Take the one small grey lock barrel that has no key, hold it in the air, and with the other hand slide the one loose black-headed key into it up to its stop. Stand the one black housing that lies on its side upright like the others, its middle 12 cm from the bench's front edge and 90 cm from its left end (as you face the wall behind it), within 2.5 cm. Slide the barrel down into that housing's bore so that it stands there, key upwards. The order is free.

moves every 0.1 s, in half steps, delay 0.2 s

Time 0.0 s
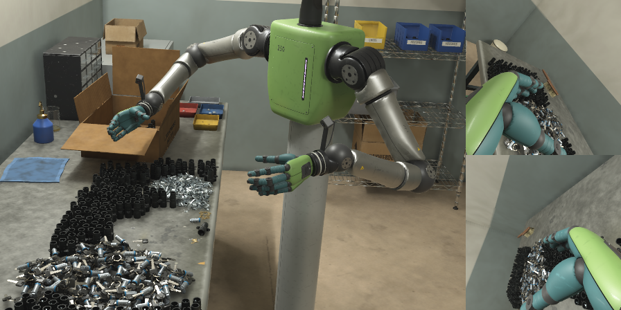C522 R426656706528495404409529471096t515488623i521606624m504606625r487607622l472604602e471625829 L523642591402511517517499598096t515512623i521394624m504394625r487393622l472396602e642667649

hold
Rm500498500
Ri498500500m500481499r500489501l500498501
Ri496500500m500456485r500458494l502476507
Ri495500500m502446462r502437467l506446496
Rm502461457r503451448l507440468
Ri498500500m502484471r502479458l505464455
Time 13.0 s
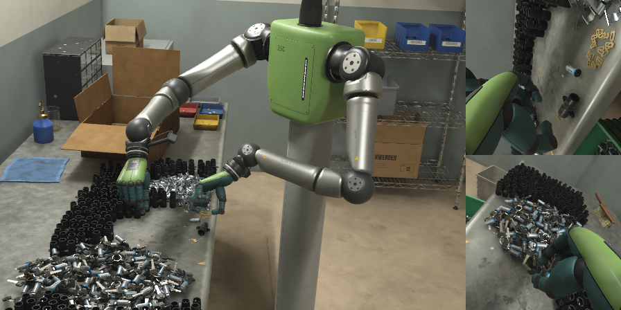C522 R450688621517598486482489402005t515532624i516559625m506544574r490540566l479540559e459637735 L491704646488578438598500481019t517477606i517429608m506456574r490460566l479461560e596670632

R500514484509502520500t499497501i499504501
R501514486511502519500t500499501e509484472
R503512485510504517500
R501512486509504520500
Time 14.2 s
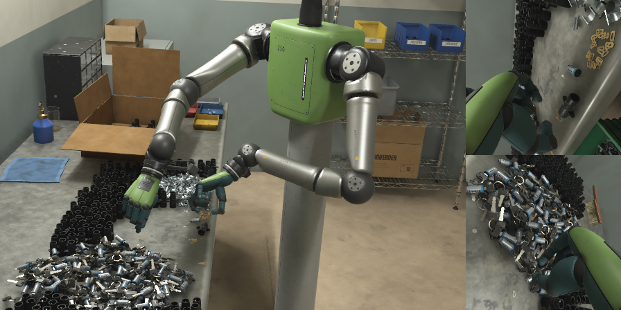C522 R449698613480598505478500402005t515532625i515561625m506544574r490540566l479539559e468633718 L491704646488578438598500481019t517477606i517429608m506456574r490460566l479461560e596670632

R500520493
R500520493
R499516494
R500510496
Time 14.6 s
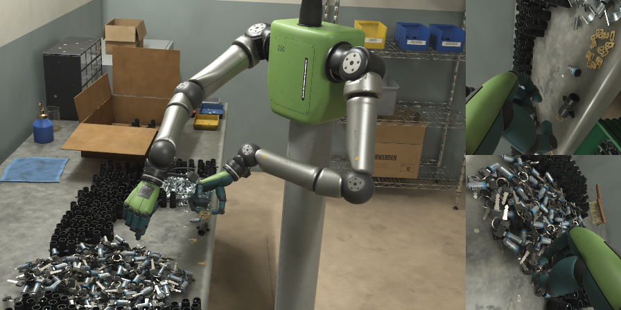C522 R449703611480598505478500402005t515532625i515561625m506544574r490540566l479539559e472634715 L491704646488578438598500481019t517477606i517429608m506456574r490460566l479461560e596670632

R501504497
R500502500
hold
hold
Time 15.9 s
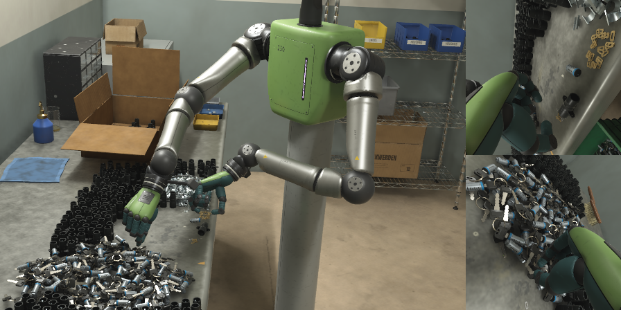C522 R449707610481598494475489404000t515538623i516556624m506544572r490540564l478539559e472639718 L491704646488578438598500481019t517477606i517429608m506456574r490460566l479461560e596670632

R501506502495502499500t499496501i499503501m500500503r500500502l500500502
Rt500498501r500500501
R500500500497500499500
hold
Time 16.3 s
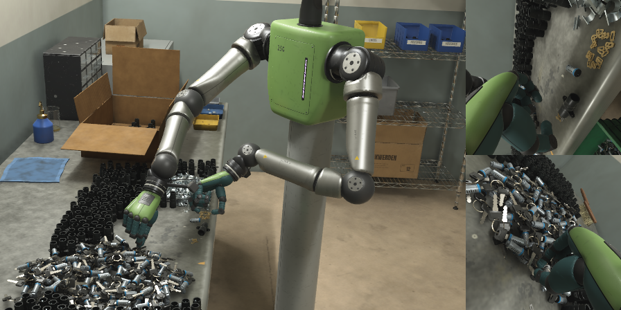C522 R449709610481597487473482405000t515538623i516555625m506544573r490540565l478539559e472642721 L491704646488578438598500481019t517477606i517429608m506456574r490460566l479461560e596670632

hold
hold
R500502500
R498506501
R499508503
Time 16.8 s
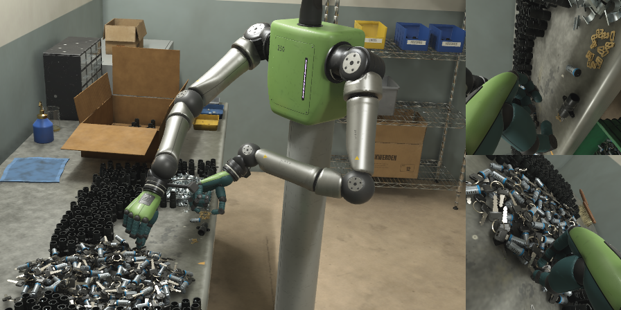C522 R449709610482597485473481406000t515536625i516558625m506543574r490540566l479539559e472643722 L491704646488578438598500481019t517477606i517429608m506456574r490460566l479461560e596670632

R499508503
R501510502
R501510502e501496497
R501508502
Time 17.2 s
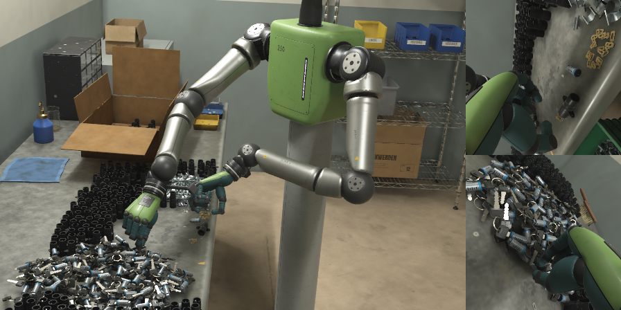C522 R449711611482597485473481406000t515536625i516558625m506543574r490540566l479539559e472643722 L491704646488578438598500481019t517477606i517429608m506456574r490460566l479461560e596670632

R498506501
R498504501
hold
hold
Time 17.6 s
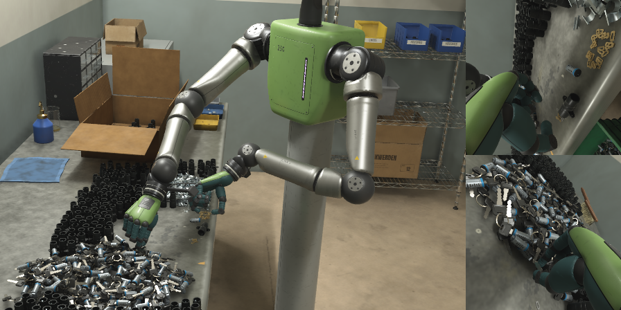C522 R449712611482597485473481406000t515536625i516558625m506543574r490540566l479539559e472643721 L491704646488578438598500481019t517477606i517429608m506456574r490460566l479461560e596670632

Rt500506500i501495500
hold
Rt500506500i501495500
Rt500503499i500497499
Rt501506497i501494497m500500497r500501498l500501498
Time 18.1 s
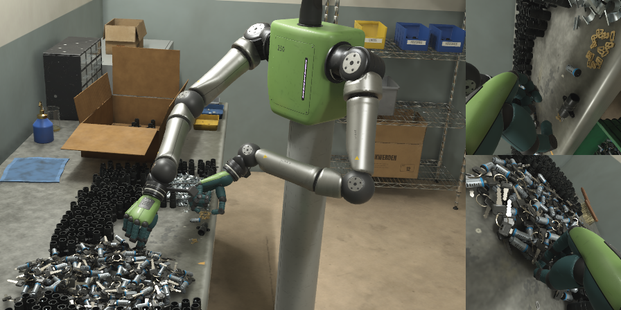C522 R449712611482597485473481406000t515540625i517555626m506543574r490540566l479539559e472643721 L491704646488578438598500481019t517477606i517429608m506456574r490460566l479461560e596670632

Rr500500497l501500497
Rt500507498i501494498m500500497r500500497l501500497
Rm500500497r500500497l501500498
Rm500500497r500500497l500501498
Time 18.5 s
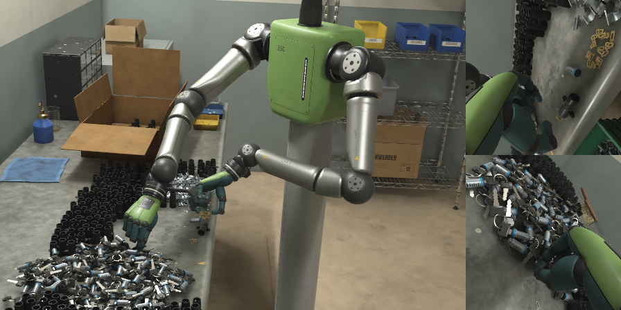C522 R449712611482597485473481406000t515541624i517554625m506544572r490540563l479539557e472643721 L491704646488578438598500481019t517477606i517429608m506456574r490460566l479461560e596670632

Rm500500497r500501498
hold
R501498502t501506498i501493498m500500498r500501498l500501499
R500496504
R502494511
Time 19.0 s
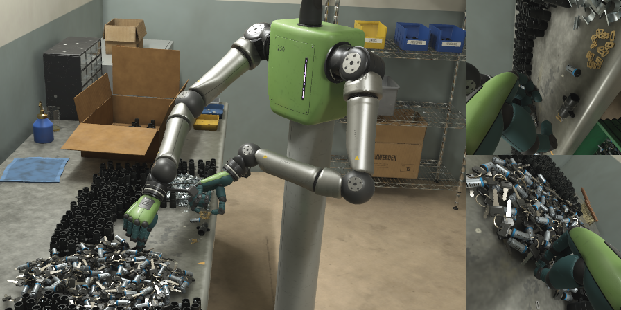C522 R449712611482597485473481406000t515541625i516554625m506544568r490541560l479540555e472643721 L491704646488578438598500481019t517477606i517429608m506456574r490460566l479461560e596670632

R506492515
R508490521
R511490524
R511492526
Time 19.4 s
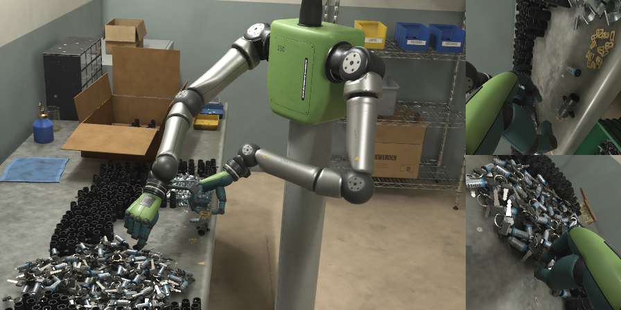C522 R449711613481597485473481406000t515541625i516553626m507544567r490541559l478541554e470643724 L491704646488578438598500481019t517477606i517429608m506456574r490460566l479461560e596670632

R511494526
R511494526
R508496526
R508498521
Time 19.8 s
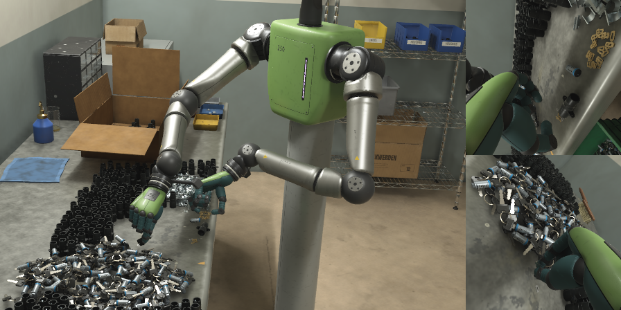C522 R452709619481597485473481406000t515541625i516553626m507544567r490541559l478541554e467645731 L491704646488578438598500481019t517477606i517429608m506456574r490460566l479461560e596670632

R505498513
R502498508
hold
hold
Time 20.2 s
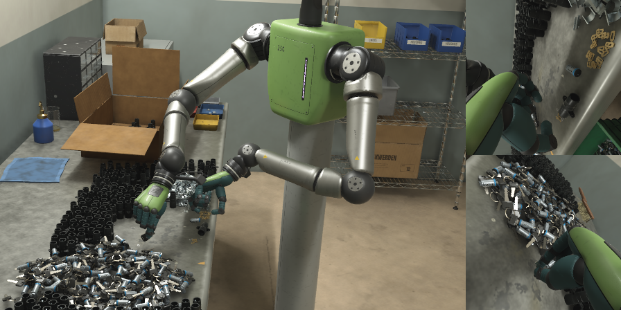C522 R453708623481597485473481406000t515541625i516553626m507544567r490541559l478541554e465646736 L491704646488578438598500481019t517477606i517429608m506456574r490460566l479461560e596670632

hold
R500500500500504496500
R499498503499508491500
R500498507497512483500
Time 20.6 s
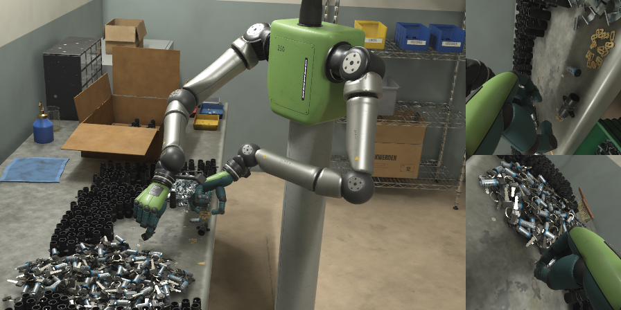C522 R453708623482597485473481406000t515541625i516553626m507544567r490541559l478541554e465646737 L491704646488578438598500481019t517477606i517429608m506456574r490460566l479461560e596670632

R501496509496516477500
R502496511497520474500
R502496511497520474500
R500498512496520472500
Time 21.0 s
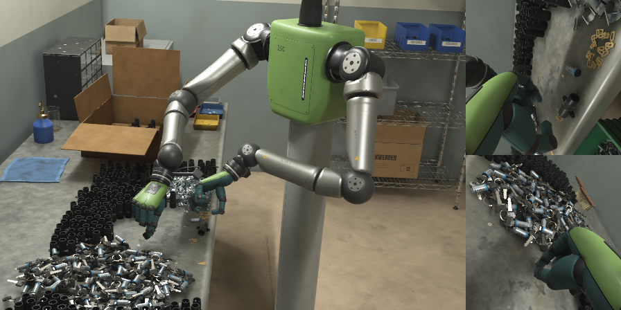C522 R454707625494599485461483410000t515541625i516553626m507544567r490541559l478541554e465647738 L491704646488578438598500481019t517477606i517429608m506456574r490460566l479461560e596670632

R500498512496522472500e498504513
R502500511496520472500
R502500511496520472500
R503502512496520472500
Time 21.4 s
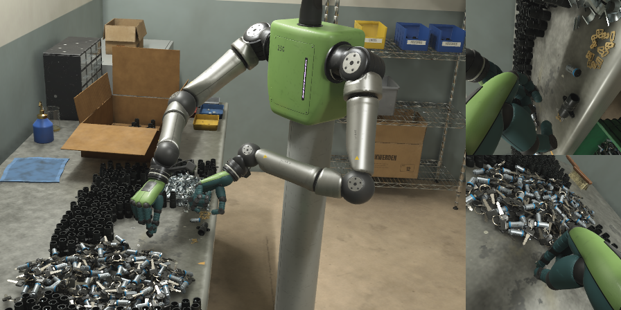C522 R455707627511598481444491418000t515541625i516553626m507544567r490541559l478541554e465649741 L491704646488578438598500481019t517477606i517429608m506456574r490460566l479461560e596670632

R502500511497520474500
R502502511497520474500
R502504511496520472500
R500504512496522472500
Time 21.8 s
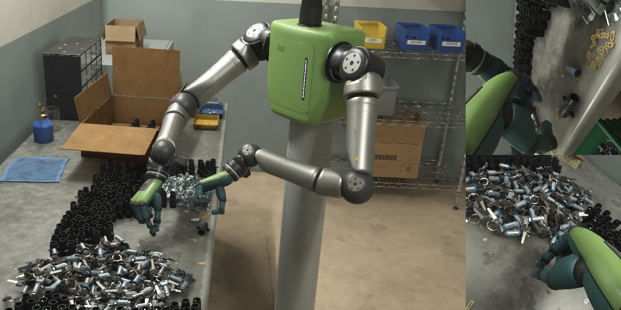C522 R456707629528593475431501427000t515541625i516553626m507544567r490541559l478541554e465651744 L491704646488578438598500481019t517477606i517429608m506456574r490460566l479461560e596670632

R501504513497520474500
R503504512496520472500
R503506512496520472500
R502508511497520474500
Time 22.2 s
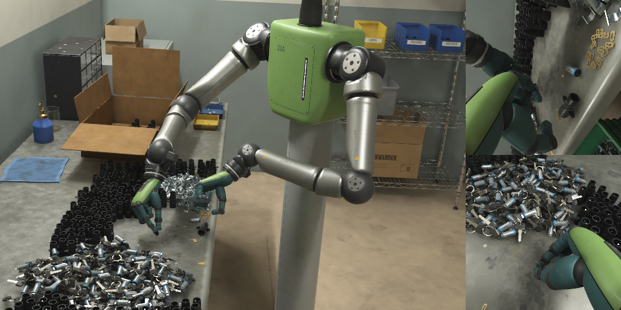C522 R457707632542585467422514439000t515541625i516553626m507544567r490541559l478541554e467654747 L491704646488578438598500481019t517477606i517429608m506456574r490460566l479461560e596670632

R503508512497520474500
R503508512496520472500
R504510511496520472500
R503512510496518477500
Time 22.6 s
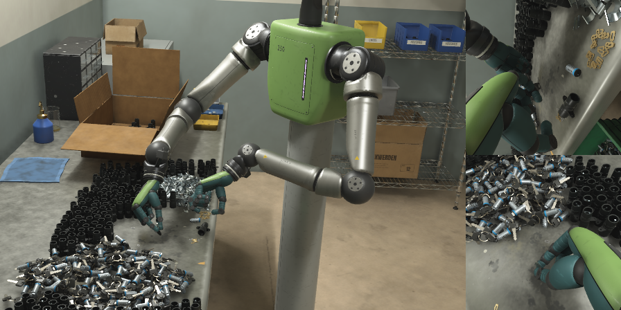C522 R458709634552574457418529451000t515541625i516553626m507544567r490541559l478541554e469658751 L491704646488578438598500481019t517477606i517429608m506456574r490460566l479461560e596670632

R503514510498516480500
R501512506497510488500
R501510502e499500503
R500506500
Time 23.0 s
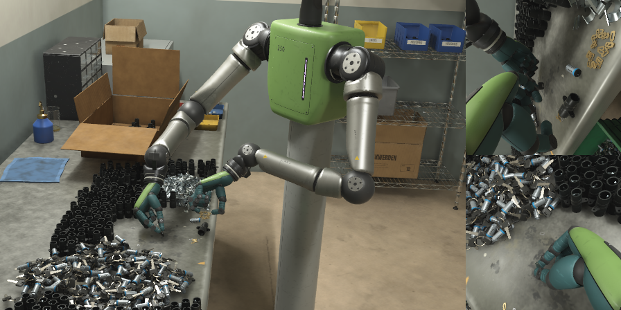C522 R459711636557564448418542461000t515541625i516553626m507544567r490541559l478541554e471661754 L491704646488578438598500481019t517477606i517429608m506456574r490460566l479461560e596670632

hold
hold
hold
R500502500t501505499i500495499
Rt500502500i500498500
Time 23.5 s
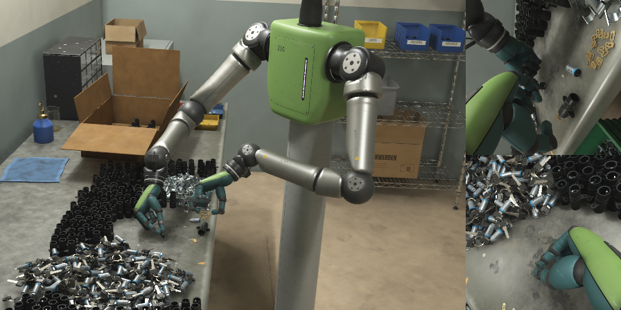C522 R459712636557563447418542461000t515541625i516553626m507544567r490541559l478541554e471661754 L491704646488578438598500481019t517477606i517429608m506456574r490460566l479461560e596670632

Rt500499500i500501500
hold
Rt500498499i500502499
Rt500498500i500503500
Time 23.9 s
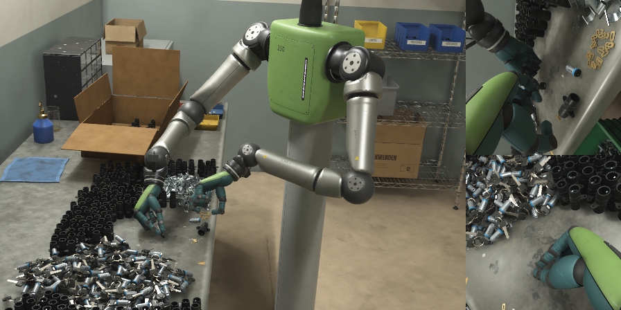C522 R459712636557563447418542461000t515539625i516554626m507544567r490541559l478541554e471661754 L491704646488578438598500481019t517477606i517429608m506456574r490460566l479461560e596670632

Rt500494500i499506500m500500501r500500501l500500501
Rt500489500i499511500m500499503r500499504l500500502
Rt500488500i499511500m500498504r500499505
Rt500492500m500499504r500499505l500500502
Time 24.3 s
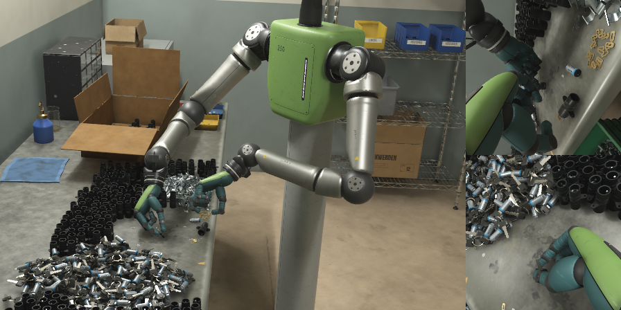C522 R459712636557563447418542461001t515535625i516559626m507544567r490541560l478541554e471661754 L491704646488578438598500481019t517477606i517429608m506456574r490460566l479461560e596670632

Rr500500502
Rm500500502r500500502l500500502
Rm500501502l501498503
hold
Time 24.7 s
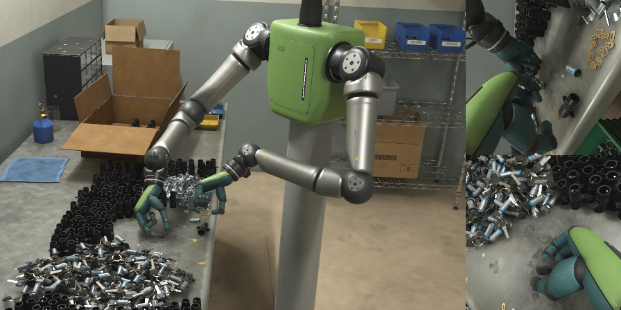C522 R459712636557563447418542461015t515526625i515568626m507542572r490540565l478541557e471661754 L491704646488578438598500481019t517477606i517429608m506456574r490460566l479461560e596670632

Rl500499501
R497500502m500501501
R492498502
R487498505
R485498506
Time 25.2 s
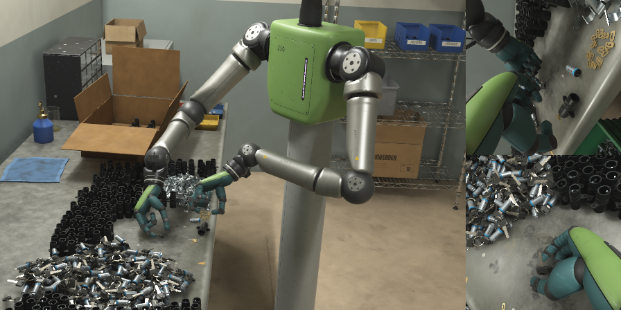C522 R459712636557563447418542461016t515525625i515569626m507543574r490540566l478539559e471661754 L491704646488578438598500481019t517477606i517429608m506456574r490460566l479461560e596670632

R488492507
R491486505
R495478503500494504500
R500472500499486510500
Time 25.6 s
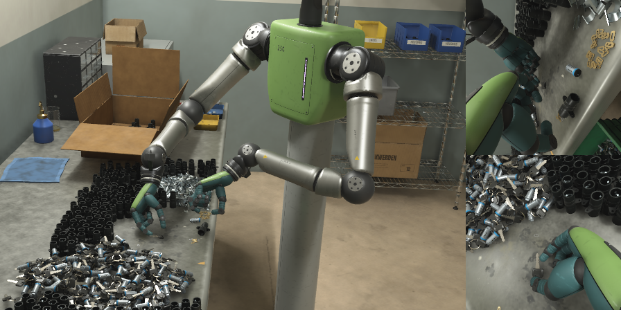C522 R456711637557563447418542461016t515525625i515569626m507544574r490540566l478539559e470660755 L491704646488578438598500481019t517477606i517429608m506456574r490460566l479461560e596670632

R502474496499478514500
R504478495498472517500
R504482495497470518500
R504480495496468521500
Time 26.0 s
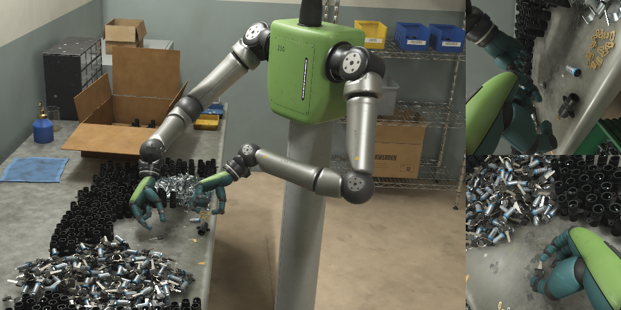C522 R456706637558566453420536453016t515525625i515569626m507544574r490540566l478539559e468658755 L491704646488578438598500481019t517477606i517429608m506456574r490460566l479461560e596670632

R506480494498470520500
R506480494498470520500
R506480494497470518500
R506480494497472518500
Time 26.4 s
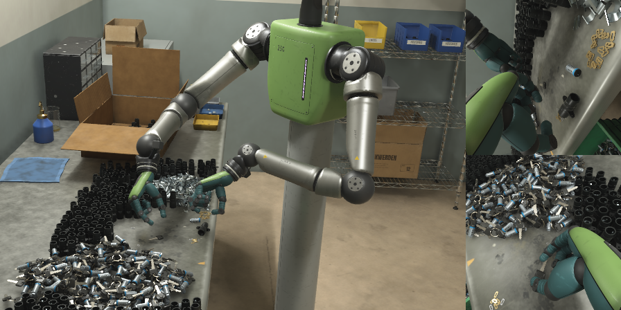C522 R457702637557574465428524434016t515525625i515569626m507544574r490540566l478539559e465654754 L491704646488578438598500481019t517477606i517429608m506456574r490460566l479461560e596670632

R506486494497476515500
R505490497499484510500
R502494499499492505500
hold
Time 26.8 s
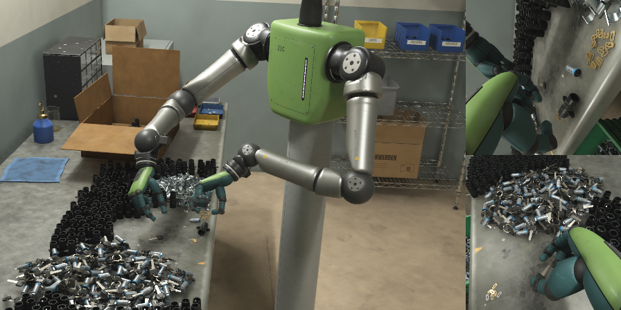C522 R458699636553581474441513420016t515525625i515569626m507544574r490540566l478539559e463651752 L491704646488578438598500481019t517477606i517429608m506456574r490460566l479461560e596670632

hold
hold
Rt500496501i499505501
Rt500485502i499517502
Rt500473501i500529500
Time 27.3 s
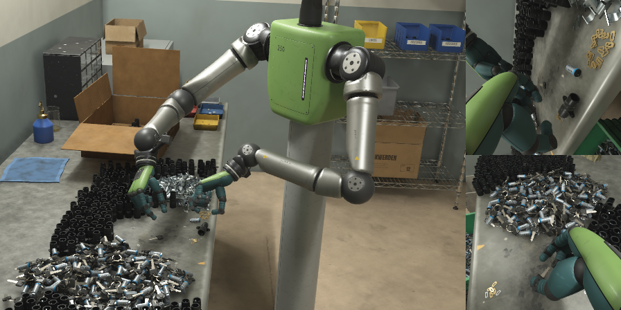C522 R458698636552582476444511418016t515525625i515569626m507544574r490540566l478539559e462651751 L491704646488578438598500481019t517477606i517429608m506456574r490460566l479461560e596670632

Rt500469498i501529497
Rt500478496i501518496
hold
hold
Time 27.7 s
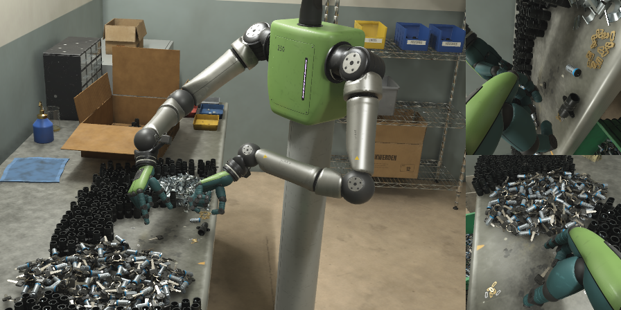C522 R458698636552582476444511418062t515495625i515600625m507544574r490540566l478539559e462651751 L491704646488578438598500481019t517477606i517429608m506456574r490460566l479461560e596670632

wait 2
R500500500501496502500t500506502i500498501
R500502500500490504500t500512501i500492501
R501504497497482511500t500515501i500488501
R502504496497476515500t500510498i500488496
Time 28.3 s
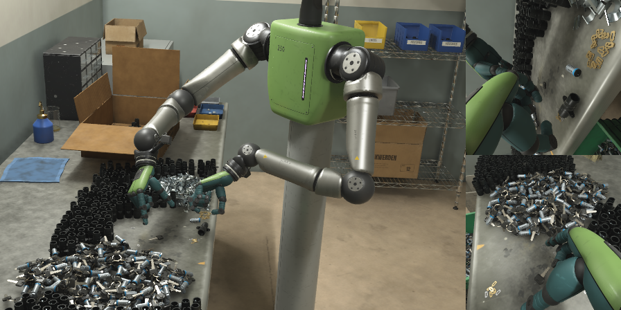C522 R458698636552582477445511417069t515489623i515603625m507544574r490540566l478539559e462651751 L491704646488578438598500481019t517477606i517429608m506456574r490460566l479461560e596670632

R503504498498472520500t500508493i500490491e493486488
R505506497498470520500t500510487i500489484
R503506498498472520500t501510484i501490486
R505506497498470520500t501510489i501490492
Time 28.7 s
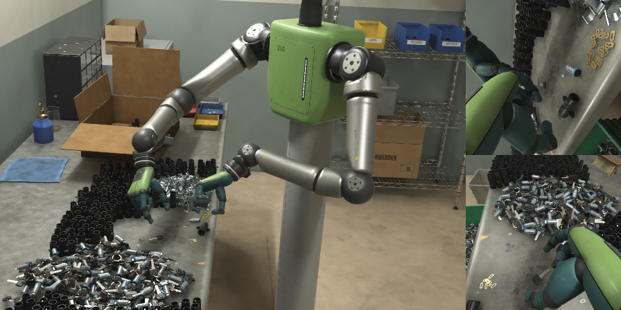C522 R458699636546587483459504409044t515506622i515586621m507544574r490540566l478539559e462649749 L491704646488578438598500481019t517477606i517429608m506456574r490460566l479461560e596670632

R503504498496470521500t501506496i500501500
R503506498498470520500t500504498i500499499m500500498r500500498l501500499
R504506500498470520500i500497499m499500500r499500500l501500500
R506506499497470518500t500504499i500498499
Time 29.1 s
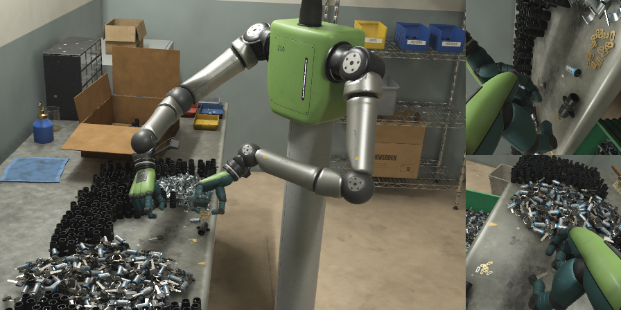C522 R459700635535593491480498402026t516518607i516575609m507544574r490540566l478539559e461647746 L491704646488578438598500481019t517477606i517429608m506456574r490460566l479461560e596670632

R505506497498470520500i501496500m500500501r500500501l500500501
R505506497498470520500t500499500i500498500
R504506500496470521500t500500499i500497499m500500497r500501498l500500498
R503508501498470520500t501501500i500499500m500500501r500501500l501500500
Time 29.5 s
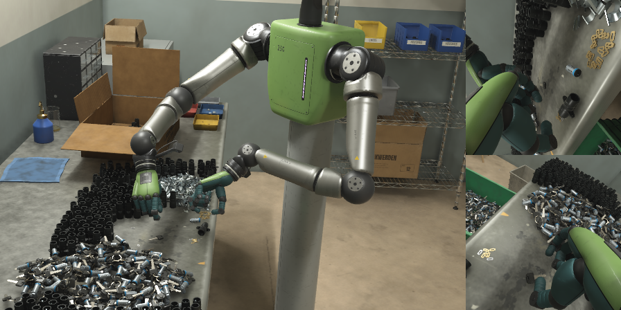C522 R459702635522597495504495400021t516522606i517573608m506544574r490540566l479539559e462646743 L491704647488578438598500481019t517477606i517429608m506456574r490460566l479461560e596670632

R504506500498470520500t500501500i500497500m500500501r499500500l501500500
R506506499497470518500t500501500i500500501r500499501l500500501
R506506499497470518500t500501500i500501500
R504508500498470520500i500501500
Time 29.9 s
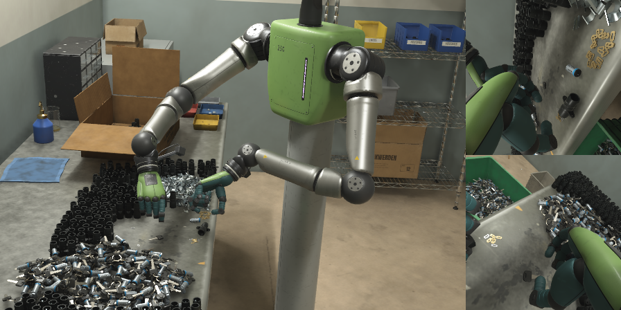C522 R459704635508600497527495404019t517523606i517570608m506544574r490541565l479539559e462646741 L491704646488578438598500481019t517477606i517429608m506456574r490460566l479461560e596670632

R503510501497472518500
R503512501497478515500
R504520500499486510500
R502524499500492504500
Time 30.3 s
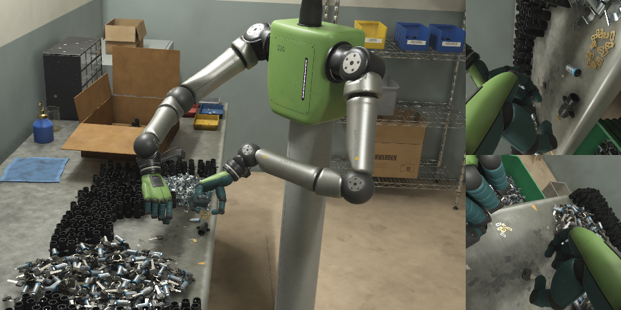C522 R460705635494600494549498413019t517524606i517571608m506544574r490540566l479539559e463645739 L491704646488578438598500481019t517477606i517429608m506456574r490460566l479461560e596670632

R500520500
R500514500e499498498
R500508500498500501500
hold
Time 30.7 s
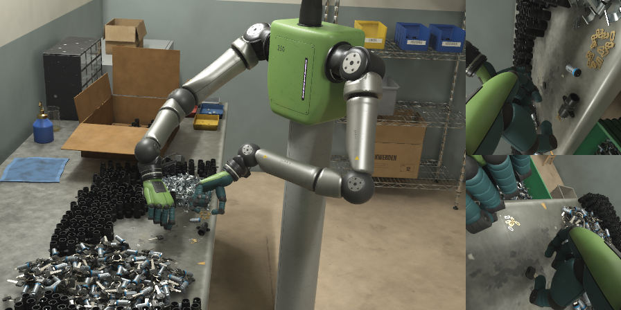C522 R460710635490599494555500417018t517524606i517570608m506544574r490540566l479539559e464646737 L491704646488578438598500481019t517477606i517429608m506456574r490460566l479461560e596670632

R500500500500500500500
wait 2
R498502501
R497508499
R495518499
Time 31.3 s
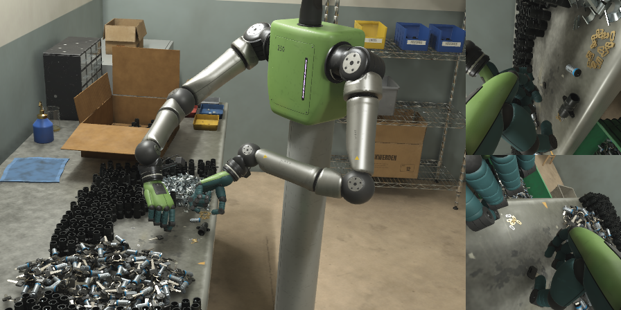C522 R460711635490599493555500417018t517524606i517570608m506544574r490540566l479539559e464646737 L491704646488578438598500481019t517477606i517429608m506456574r490460566l479461560e596670632

R494524497
R495528499500502500500
R497528499
R498520501
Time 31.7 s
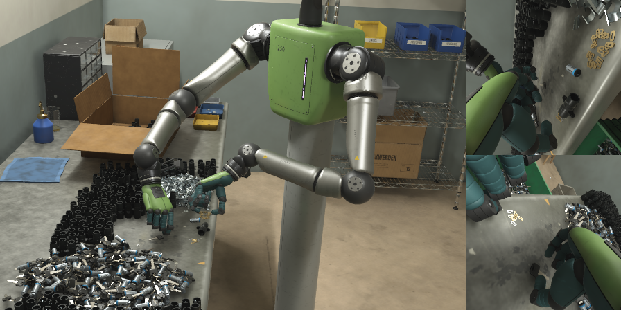C522 R459714635490599493555500417018t517524606i517570608m506544574r490540566l479539559e465647736 L491704646488578438598500481019t517477606i517429608m506456574r490460566l479461560e596670632

R499512498
hold
hold
hold
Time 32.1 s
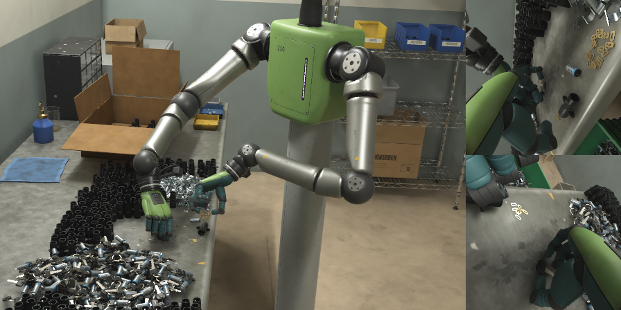C522 R458719635490599493554500416018t517524606i517570608m506544574r490540566l479539559e467648734 L491704646488578438598500481019t517477606i517429608m506456574r490460566l479461560e596670632

hold
R500502500
R500504500
R500504500
R500502500t501505500i501495500
hold
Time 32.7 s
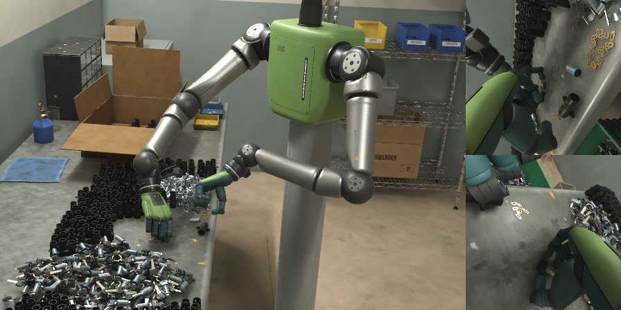C522 R459719634490599493554500416018t517524606i517570608m506544574r490540566l479539559e468648734 L491704646488578438598500481019t517477606i517429608m506456574r490460566l479461560e596670632

Ri501495500
Ri500495500
Rt500501500i500495500
Rt500502500i500496500
